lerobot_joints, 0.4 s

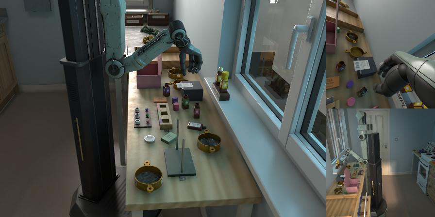R joints -14 -8 138 31 -105 -43, 361 188 211, 1 0 -100, 31 95 0, 34, tips 20 30 149, 27 83 150, 5 83 150, -16 83 145. Torso joints 795. Base. Camera 781 -1181 770, -33 81 -48, 92 38 2
{"j1.pos": -14.2, "j2.pos": -8.0, "j3.pos": 137.9, "j4.pos": 31.4, "j5.pos": -104.9, "j6.pos": -42.7, "grip.pos": 29, "thumb_x.pos": 19.6, "thumb_y.pos": 29.7, "thumb_z.pos": 148.6, "index_x.pos": 27.1, "index_y.pos": 82.5, "index_z.pos": 150.4, "middle_x.pos": 5.3, "middle_y.pos": 82.9, "middle_z.pos": 149.7, "ring_x.pos": -16.1, "ring_y.pos": 83.5, "ring_z.pos": 145.4, "t1.pos": 794.9, "forward.pos": 0.0, "left.pos": 0.0, "turn_left.pos": 0.0}

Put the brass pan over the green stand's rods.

{"j1.pos": -33.2, "j2.pos": -6.7, "j3.pos": 129.0, "j4.pos": 29.6, "j5.pos": -98.4, "j6.pos": -44.9, "grip.pos": 30, "thumb_x.pos": 19.6, "thumb_y.pos": 29.3, "thumb_z.pos": 148.7, "index_x.pos": 27.0, "index_y.pos": 82.5, "index_z.pos": 149.8, "middle_x.pos": 5.3, "middle_y.pos": 82.6, "middle_z.pos": 149.8, "ring_x.pos": -16.1, "ring_y.pos": 83.4, "ring_z.pos": 145.5, "t1.pos": 794.9, "forward.pos": 0.0, "left.pos": 0.0, "turn_left.pos": 0.0}
